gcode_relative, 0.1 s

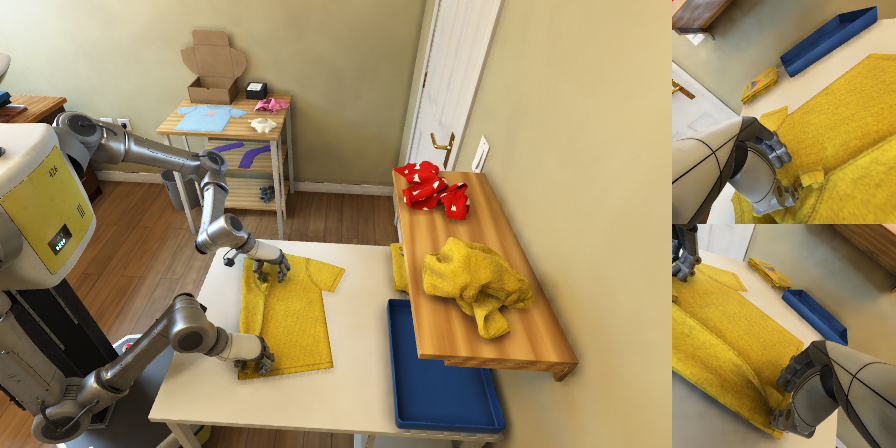R 540 -213 811, 0 -1 -100, 100 7 0, 33, tips 15 26 134, 25 75 135, 6 75 136, -11 75 131. L 580 71 814, 0 0 -100, -100 -6 0, 33, tips 15 -26 134, 25 -75 135, 7 -75 135, -11 -75 131. Base. Camera 684 -688 1697, 9 75 -65, 100 -9 4

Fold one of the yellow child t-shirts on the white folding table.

T1 G91 G1 X2.2 Y0.3 Z1.0 A0.0 B0.0 C0.0 S32.2
T2 G91 G1 X2.7 Y0.1 Z0.6 A0.0 B0.0 C0.0 S32.7
